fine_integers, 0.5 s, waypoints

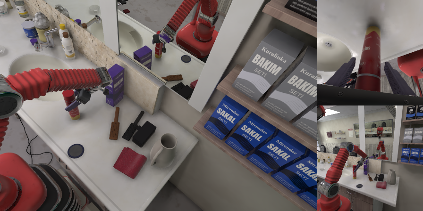R 494 116 987, -42 49 -77, -76 -64 1, 80. Camera 203 -542 1853, 56 28 -78, 62 -77 17
49384,11571,98662,-24602,11480,8949,7982

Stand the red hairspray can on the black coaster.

48941,12055,97866,-24601,11482,8955,3005
